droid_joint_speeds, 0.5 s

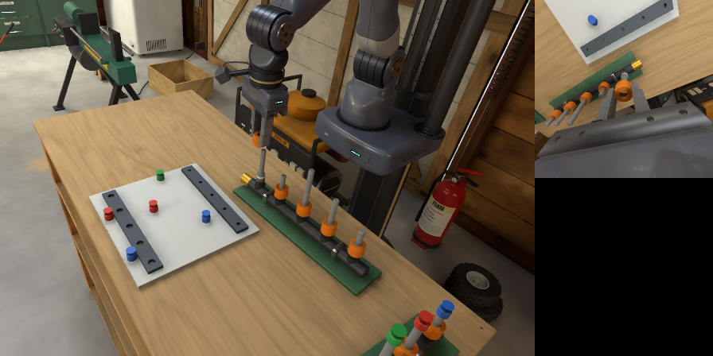R joints -8 31 87 0 62 -164, 498 58 175, -1 0 -100, -15 -99 1, 29. Torso joints 520. Base. Camera 928 588 577, -53 -60 -60, -79 60 10

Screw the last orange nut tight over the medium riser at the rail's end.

[-0.01, -0.02, 0.08, 0.01, -0.06, -0.12, 1.00, 0.000, 0.000, 0.000, 0.000]
